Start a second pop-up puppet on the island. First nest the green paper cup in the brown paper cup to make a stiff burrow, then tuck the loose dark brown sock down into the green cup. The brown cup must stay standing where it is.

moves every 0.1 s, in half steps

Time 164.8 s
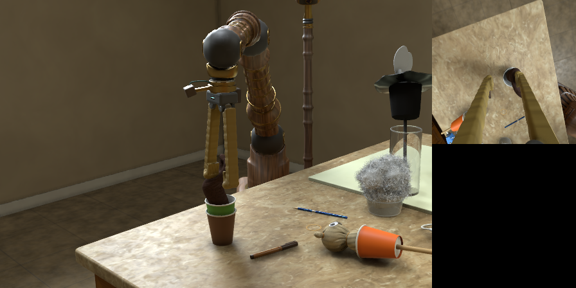C515 R498621610495600499448498585071

R501512502
R499512498
R497512495
R495512494
R495512494
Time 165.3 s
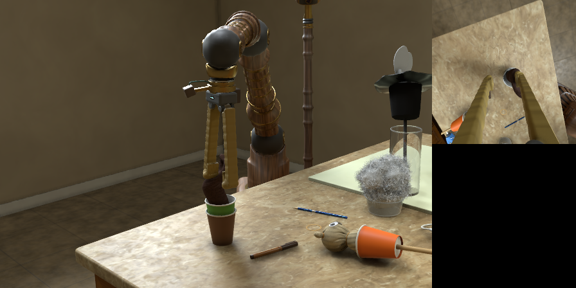C515 R498621609495600499448498585071

R495512496
R495512498
R496514502
R499512503
R500512504
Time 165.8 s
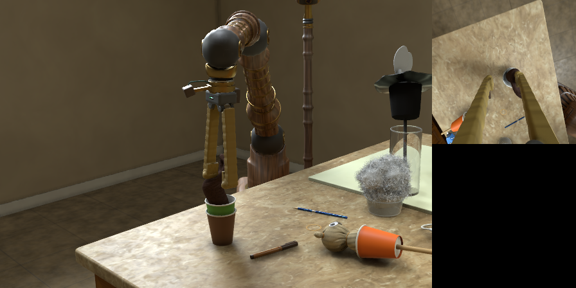C515 R498621610495600499448498586070

R501512502
hold
R500512496
R499512494
hold
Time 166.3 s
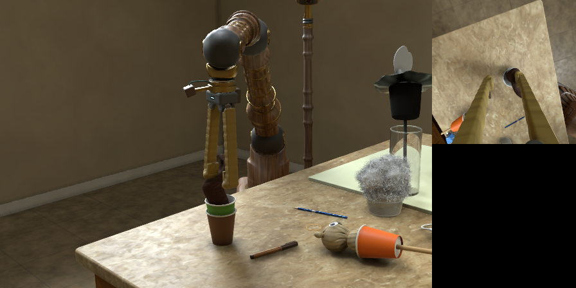C515 R498621610495600499448498586071

hold
R500500500500500500500
R499500498497500499500
hold
R499496498
